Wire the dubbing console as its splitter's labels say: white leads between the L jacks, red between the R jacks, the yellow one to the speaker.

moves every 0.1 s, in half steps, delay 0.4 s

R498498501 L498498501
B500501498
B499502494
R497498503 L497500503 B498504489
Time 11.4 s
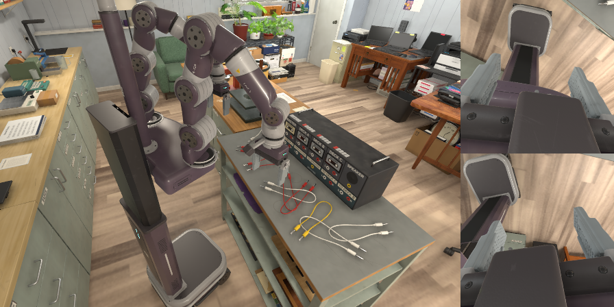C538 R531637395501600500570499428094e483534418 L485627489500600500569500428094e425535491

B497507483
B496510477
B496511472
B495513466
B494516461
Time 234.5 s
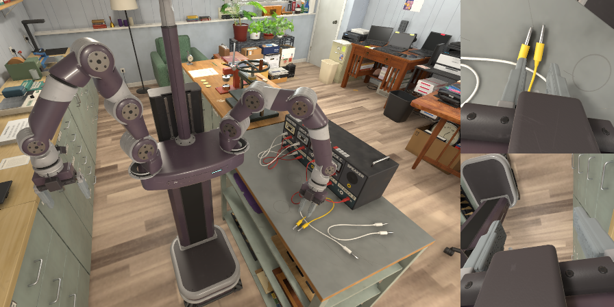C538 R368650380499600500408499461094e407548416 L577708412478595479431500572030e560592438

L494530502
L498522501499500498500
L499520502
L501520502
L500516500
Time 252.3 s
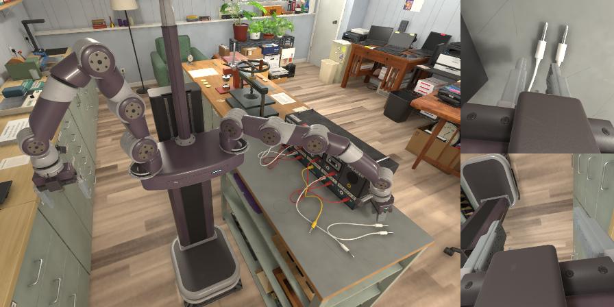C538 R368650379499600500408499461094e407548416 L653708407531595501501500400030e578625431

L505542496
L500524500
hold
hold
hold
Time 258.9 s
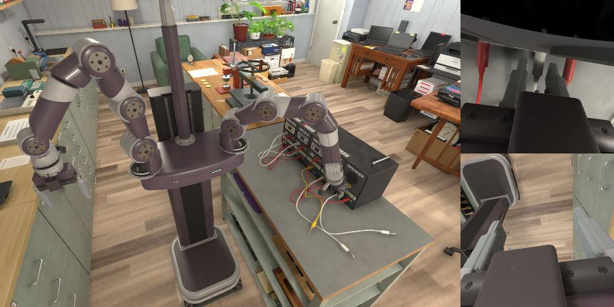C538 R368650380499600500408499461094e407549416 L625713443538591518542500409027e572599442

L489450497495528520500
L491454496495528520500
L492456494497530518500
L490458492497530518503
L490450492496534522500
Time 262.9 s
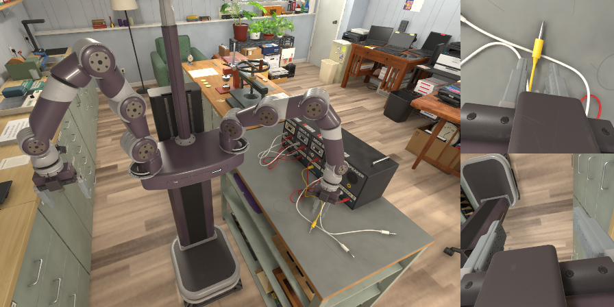C538 R368650380499600500408499461094e407549416 L591712410483596477419500559027e571594436

hold
hold
hold
L500502500498500499473
hold
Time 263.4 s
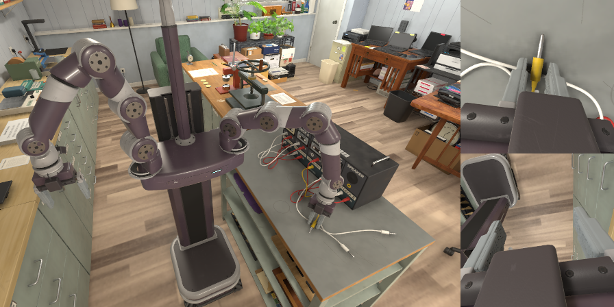C538 R368650380499600500408499461094e407549416 L589722407484597480421499561027e573602431

L501496502500500500500
L501474502500498500500
L498446501500494500500
L493424504502478499500
L489414505502460499500
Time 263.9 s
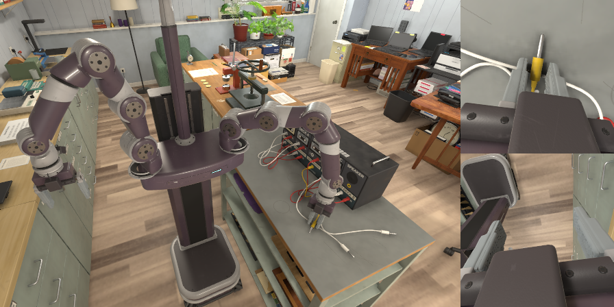C538 R368650380499600500408499461094e407549416 L589721407484597479421500561027e573602431

L488412508502450499500
L488414508504448501500
L488416508504448501500
L488418508504448501500
L490420507502446501500
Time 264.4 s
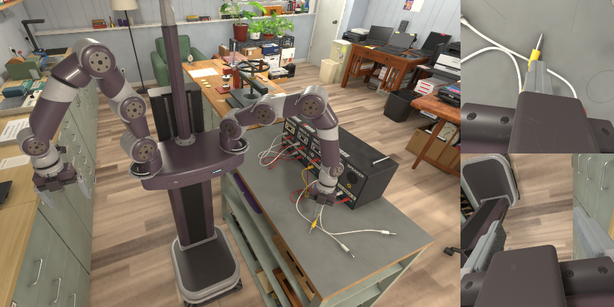C538 R368650379499600500408499461094e407549416 L587702408491597477408501539000e565584435

L493424506502446501500
L502436508503448503500
L513452511503448503500
L528474517502448501500
L538490525502446499500
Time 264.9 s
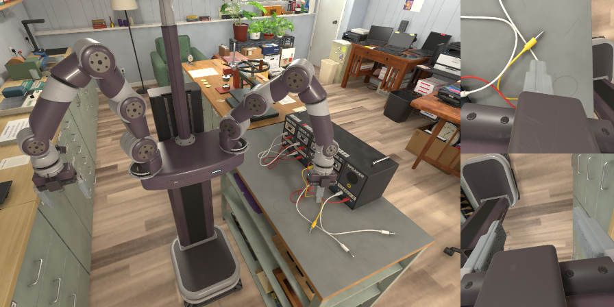C538 R368650380499600500408499461094e407549416 L585681410503597478401501490000e550566439

L540498532500446500500
L539500535500448500500
L537500535500448500500
L536500534500446500500
L536498534502446499500
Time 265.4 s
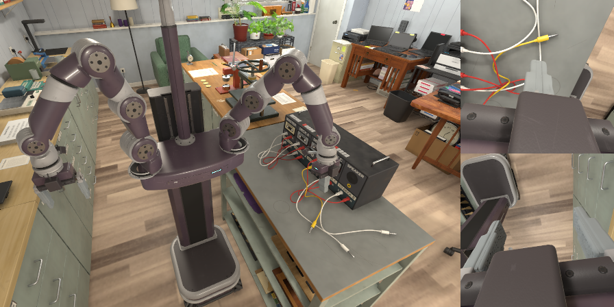C538 R368650379499600500408499461094e407549416 L592674415512598483418500443000e547563443

L538498533502448499500
L538504533499446498500
L536510532499446496500
L534522526500448494500
L532534524501448489500
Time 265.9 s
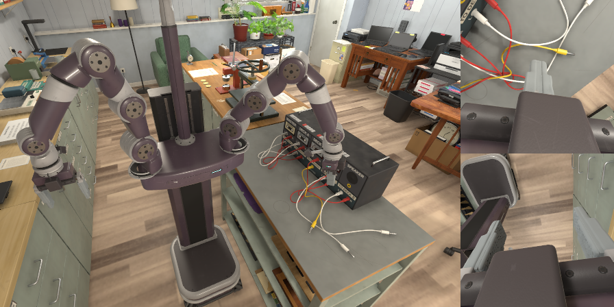C538 R368650380499600500408499461094e407549416 L603674424519598490454500411000e551564445

L529546521502448485500
L526552518502450483500
L525556516502452483500
L524556512503454482500
L519548509503460482500
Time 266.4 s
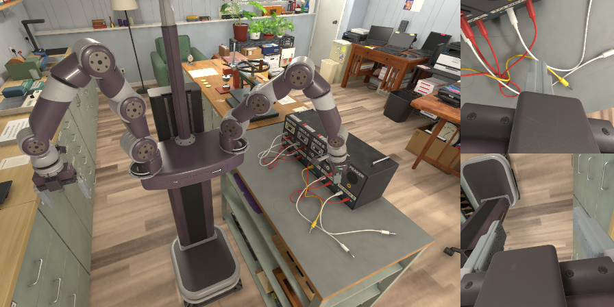C538 R368650380499600500408499461094e407549416 L612682431527596501502501400000e557571444

L514536506503470487500
L507520504502482491500
hold
hold
hold
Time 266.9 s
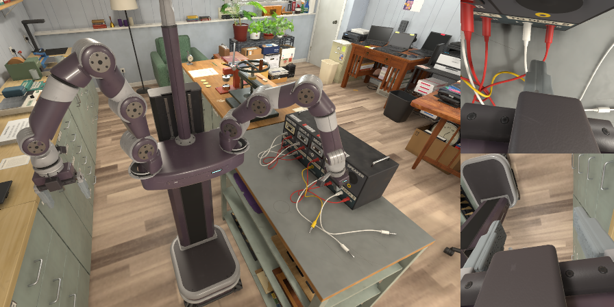C538 R368650379499600500408499461094e407549416 L618696434536592515539500408000e564583438

L493484498499512504510
L486468495498524509514
L479454493497534513500
L474444489496542516508
L472440487497546518500
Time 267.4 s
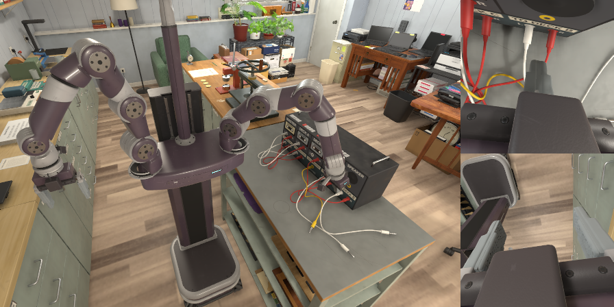C538 R368650379499600500408499461094e407549416 L617696433537592516539500408010e563583438

L471442485498548517505
L469448479498552517500
L466454476498554515500
L463468473499554511500
L460482469502554506500
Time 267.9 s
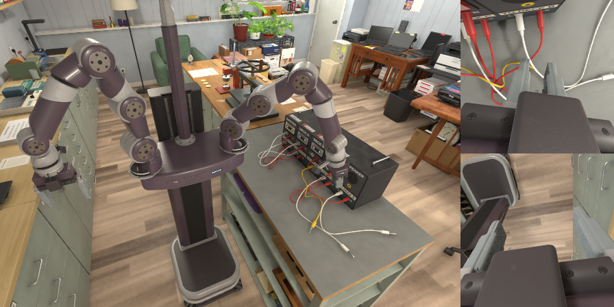C538 R368650380499600500408499461094e407549416 L612682431529596501502501400027e557570444

L460492468501554504500
L457498466499556502500
L459500466498554501500
L459498466500554500500
L459498466500554500500
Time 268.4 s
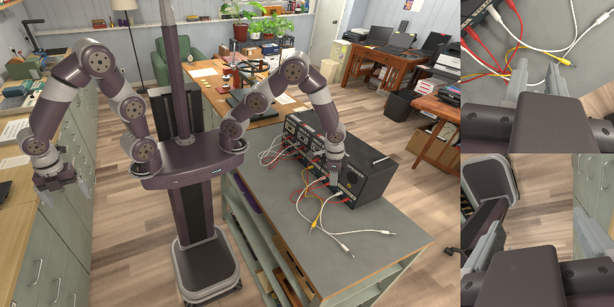C538 R368650380499600500408499461094e407549416 L602674423519598491454501411027e550564445

L459498466498556501500
L458500470498556501500
L458502476500554500500
L468520482500554500500
L482542488498554501500
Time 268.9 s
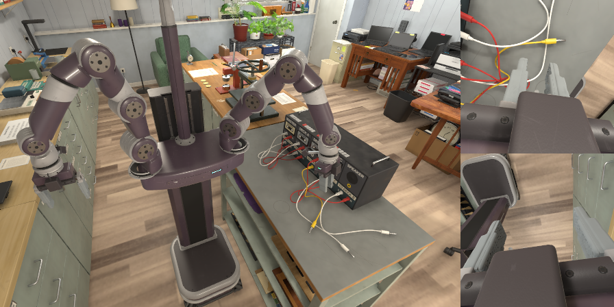C538 R368650380499600500408499461094e407549416 L591675414512598483416501446027e547563442

L498562492496554501500
L507576494496554501500
L509582495496554499500
L511582495496554499500
L511582495496552499500
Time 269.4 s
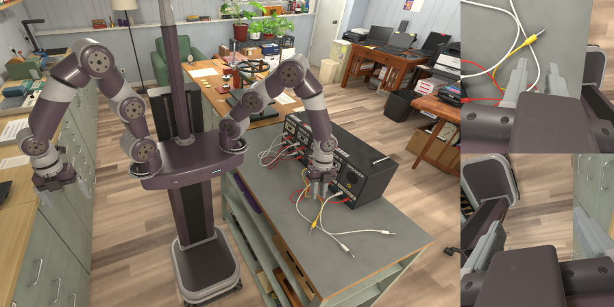C538 R368650380500600500408499461094e407549416 L585683409501598479400500494027e552568439

L509582495496552499500
L510580497496548499500
L508580498498544501500
L506566498498528499500
L502548501498512499500
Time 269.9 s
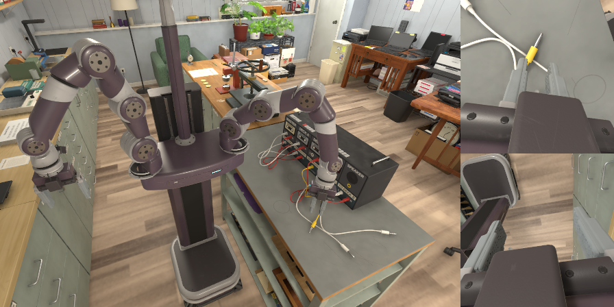C538 R368650379499600500408499461094e407549416 L587706408489597478409500543027e566588434

L501526502
hold
hold
hold
L500500500500500500473
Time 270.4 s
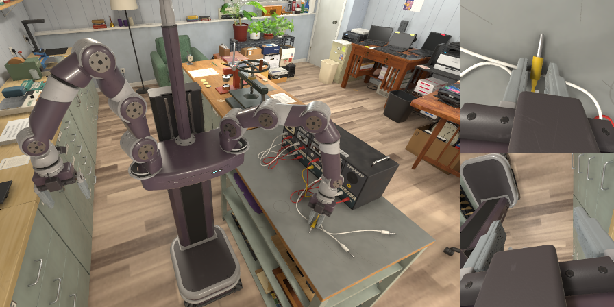C538 R368650379499600500408499461094e407549416 L589722407483596479421500562027e572603432

hold
hold
hold
hold
L500482500499498498500
